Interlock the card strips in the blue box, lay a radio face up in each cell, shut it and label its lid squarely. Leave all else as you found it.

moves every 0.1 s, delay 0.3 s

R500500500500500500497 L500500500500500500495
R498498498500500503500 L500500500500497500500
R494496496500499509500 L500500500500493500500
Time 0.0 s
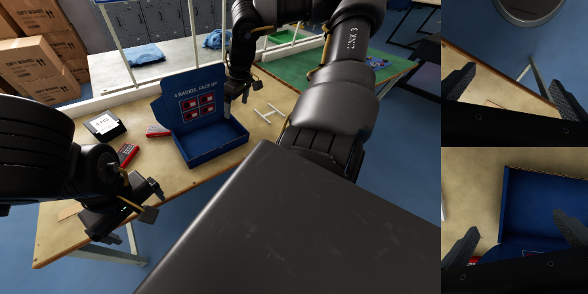C551 R521604382500600500438500421110e577516366 L457604279500600500438500421110e421494246 E448551

R492495494499499513500 L500500499500491500500
R492495493499499514500 L501499499500490500500
R491495494500498514500e527543498 L501500500500490500500
R491495494500498514500 L500500500500490500500
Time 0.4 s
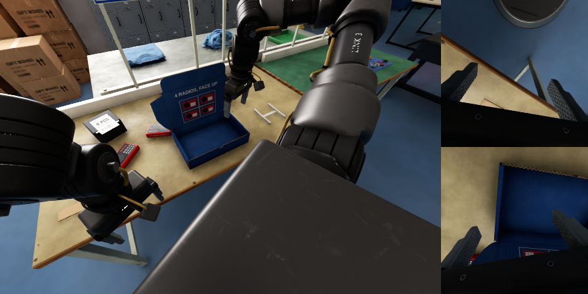C551 R519603381492600500439495421107e581519365 L457604279500600500444500417105e421494246 E448551

R490495494499498513497e516552500 L499500500500491500496
R490495494499498510500e512525497 L499500500500492500500
R492496495500499508500e512497491 L498501501500493500500
R494496494500499507500 L497501500500493500500
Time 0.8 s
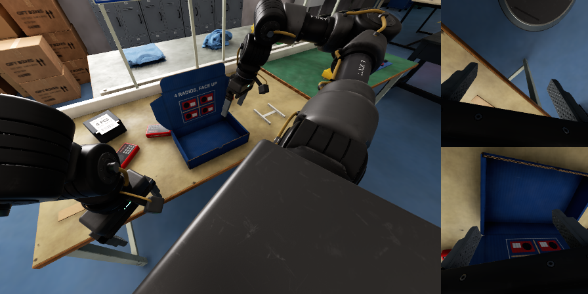C551 R516601379472596499443482420107e592537364 L457604279500600500456500410105e420495246 E448551

R494496494500499507500 L497501500500493500500
R494497495500498507500 L498501501500494500500
R494497496500498508500 L498501501500494500500
R494497496500499508500 L497500501500494500500
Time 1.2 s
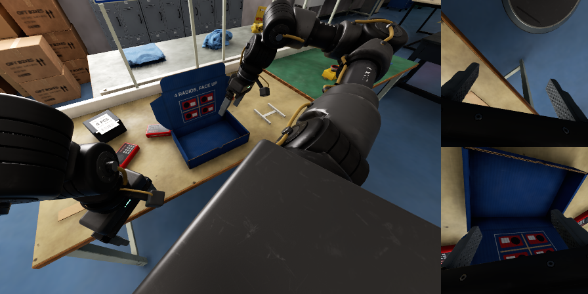C551 R512599376459591497448475418104e599539360 L456604279500600500467500405101e419495246 E448551

R494496495500499508500 L497500501500494500500
R494496495500498507500 L498501500500494500500
R492496495500498508497 L497502501500492500495
R480492487500492516500 L492503503500484500500
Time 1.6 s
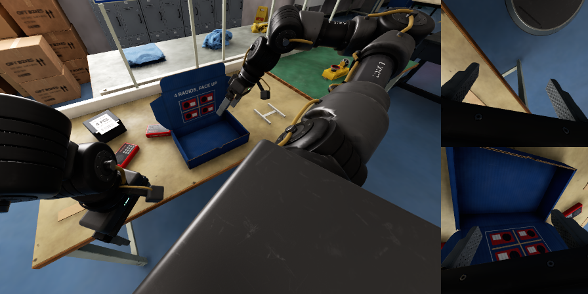C551 R509598374449586496453469417104e603534355 L455605280500600500476500403101e418496246 E448551

R467485477501486525495 L487505506500474500491e492505500
R459480470503480529500 L484506507500468500500e491507500
R457478466504477528497 L483507507500467500495e490509500
R457478464505473523500 L483507508500467500500
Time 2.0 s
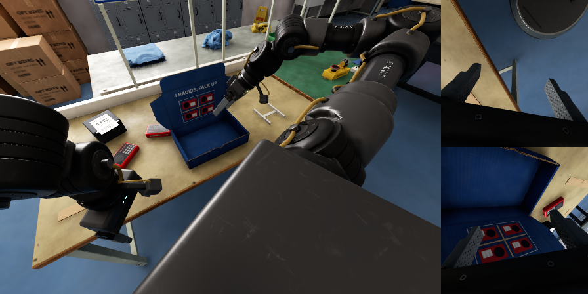C551 R501595369432573490471461413097e606534352 L452606281500600500499500400092e416498246 E448551

R459479465507470518497 L483507508500468500495
R461479465508468514500 L483507508500467500500
R466481465508468510497 L483507507500467500496
R470482466509468506500 L484507507500468501500
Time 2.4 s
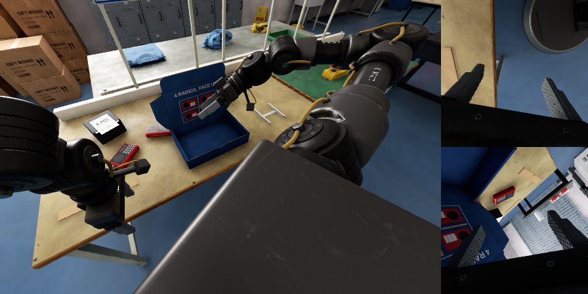C551 R486587356420551469512464408091e604540355 L446609284500600500540499409082e413501246 E448551

R473483468510466503497e421533536 L483507507500467501495
R477484470511465501500 L483506507500467500500
R480484473513465498497 L483506507500468500495e491508499
R484485478515468496500 L485506506501470500500e493508500
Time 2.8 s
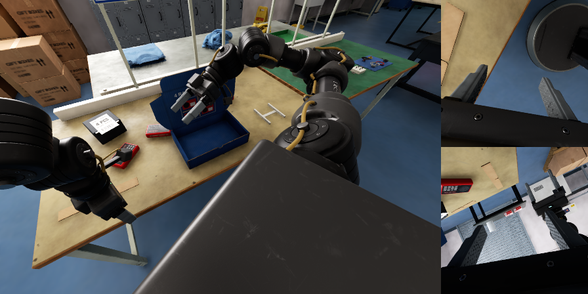C551 R471578340439548437563481425085e575562374 L438612287500600499582500443073e407507246 E448551

R489487485515472495500e428456506 L487506505501474500500
R493489489516475495497e446439498 L487505505500474500497
R495489495520478497500e460423489 L487505506500472501500
R495490500524480498497e470418481 L486505507500471501500
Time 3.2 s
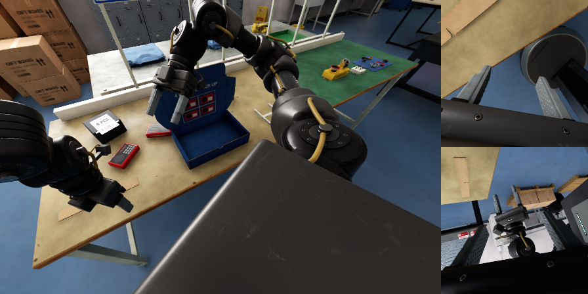C551 R464572331474563427590489458082e541553381 L432615290501600500598499483068e403511246 E448551

R497491504527480499500e474420473 L485506507500469500500
R498493508530481501497e478427468 L484507506500468500500
R497494510532481502500e483433464 L483507507500467500500
R496495510531481503497e487439461 L484507507500467500497
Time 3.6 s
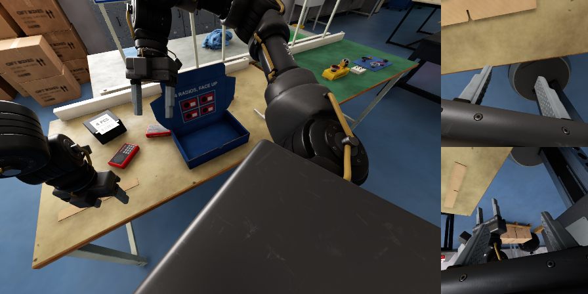C551 R462568331497584446599495485076e526521374 L426617293500600500597500525065e400515246 E448551

R495495508528481504500e492446460 L484506508500468501500
R495495507524484504500e497456463 L484506508500468501500
R497497504514490503500e499474477 L484506508500468500500
L484507507500468500500
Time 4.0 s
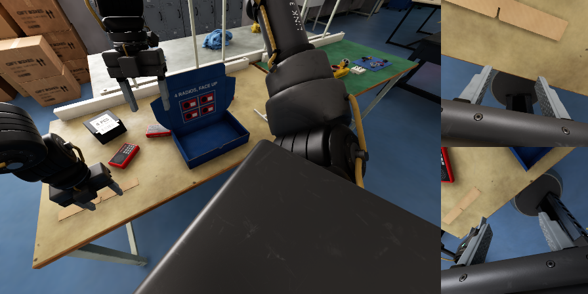C551 R460566335502599487599500513070e520495358 L419620296501600500574500567062e397521246 E448551

L483507508500467501500
L484507508500467501500
L484506508500467500497
L484506507500468500500
